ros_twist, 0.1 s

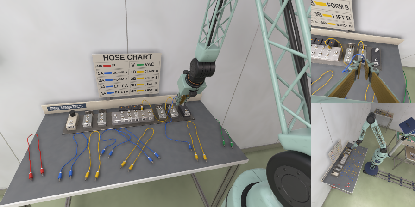R 50 -679 165, -1 -51 -86, -100 3 -1, 12. Base. Camera 434 107 721, -23 -80 -56, -97 25 5

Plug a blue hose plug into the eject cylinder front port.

twist: {linear: {x: 0.015, y: -0.077, z: -0.152}, angular: {x: -0.40, y: 0.05, z: 0.02}}
gripper: {position: 0.001}
cmd_vel: {linear: {x: 0.000, y: 0.000}, angular: {z: 0.00}}
